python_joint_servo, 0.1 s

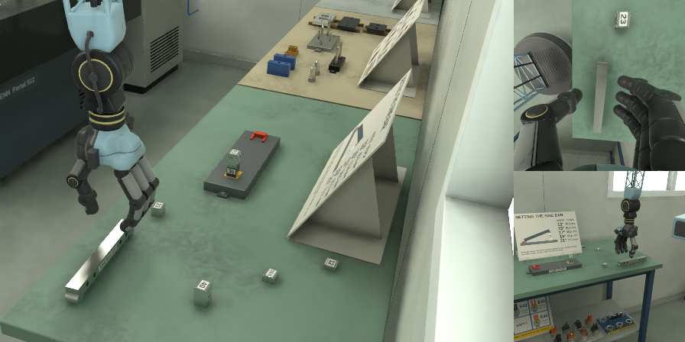R joints 2 45 -1 130 7 6 8, 528 -26 90, 0 0 -100, 95 -30 0, 59, tips 0 -42 176, 30 39 178, 0 40 178, -30 39 178. Torso joints 717. Base. Camera 689 -922 709, 10 86 -51, 99 -7 8
arm.servo_j([0.040, 0.779, -0.017, 2.264, 0.114, 0.103, 0.142])
arm.gripper.move(0.059)
arm.move_thumb(0.000, -0.042, 0.176)
arm.move_index(0.030, 0.039, 0.178)
arm.move_middle(0.000, 0.040, 0.178)
arm.move_ring(-0.030, 0.039, 0.178)
torso.move(0.717)
base.move(0.000, 0.000, 0.000)

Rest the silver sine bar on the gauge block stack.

arm.servo_j([0.061, 0.785, -0.014, 2.267, 0.106, 0.094, 0.131])
arm.gripper.move(0.054)
arm.move_thumb(0.000, -0.038, 0.176)
arm.move_index(0.030, 0.036, 0.178)
arm.move_middle(0.000, 0.037, 0.178)
arm.move_ring(-0.030, 0.036, 0.178)
